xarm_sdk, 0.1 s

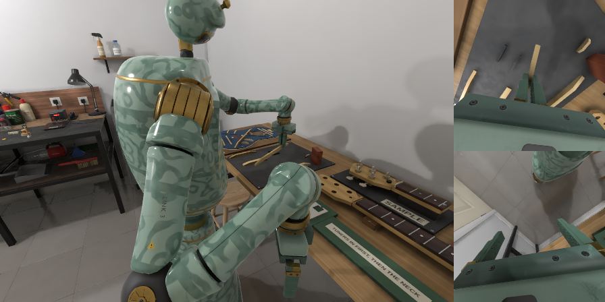R 242 -361 86, -1 1 -100, 18 98 1, 110. L 470 306 70, 1 -1 -100, 66 -75 1, 7. Base. Camera 101 -662 511, 7 90 -42, 99 -10 -4
right.set_servo_cartesian([241.8, -360.9, 85.5, 179.6, -0.4, 169.8])
right.set_gripper_position(850)
left.set_servo_cartesian([469.9, 305.8, 69.6, 179.5, 0.0, 41.7])
left.set_gripper_position(54)
base.move(0.0, 0.0, 0.0)

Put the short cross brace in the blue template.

right.set_servo_cartesian([241.6, -361.0, 85.6, 179.7, -0.4, 169.8])
left.set_servo_cartesian([450.1, 336.8, 70.2, 179.9, 0.0, 51.5])
left.set_gripper_position(0)
base.move(-0.1, 0.1, 0.0)
